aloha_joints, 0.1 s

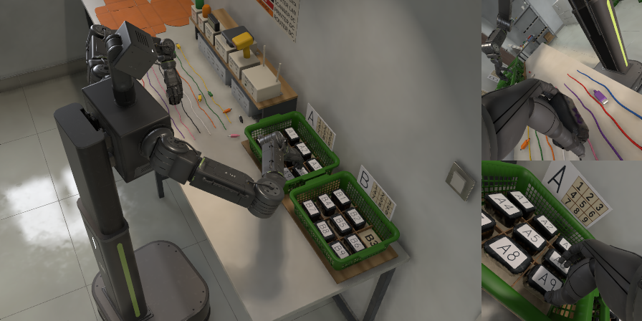R joints 59 51 -79 103 36 -65 68, 549 -215 902, -4 2 -100, 99 -11 -4, 52, tips 13 6 104, 18 71 105, 3 71 106, -11 71 102, -23 71 92. L joints 74 73 -102 80 -49 74 67, 406 390 898, -1 -4 -100, 27 96 -4, 81, tips 13 10 103, 18 -83 105, 4 -84 105, -10 -83 102, -23 -77 91. Torso joints 781. Base. Camera -399 -1187 2370, 41 55 -73, 81 -59 1
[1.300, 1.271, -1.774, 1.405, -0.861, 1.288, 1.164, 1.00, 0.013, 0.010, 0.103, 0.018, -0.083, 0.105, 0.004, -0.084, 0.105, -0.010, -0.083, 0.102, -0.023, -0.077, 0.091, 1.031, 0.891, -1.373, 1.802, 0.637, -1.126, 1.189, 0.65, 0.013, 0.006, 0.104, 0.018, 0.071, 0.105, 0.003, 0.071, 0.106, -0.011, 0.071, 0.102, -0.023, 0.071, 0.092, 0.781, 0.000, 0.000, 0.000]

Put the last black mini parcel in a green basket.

[1.378, 1.302, -1.715, 1.507, -0.757, 1.318, 1.358, 0.82, 0.013, -0.013, 0.108, 0.017, -0.070, 0.106, 0.004, -0.075, 0.106, -0.010, -0.081, 0.102, -0.023, -0.076, 0.092, 1.015, 0.963, -1.311, 1.901, 0.685, -1.018, 1.210, 0.68, 0.013, 0.004, 0.104, 0.018, 0.075, 0.105, 0.004, 0.074, 0.106, -0.011, 0.075, 0.102, -0.023, 0.074, 0.092, 0.781, 0.000, 0.000, 0.001]
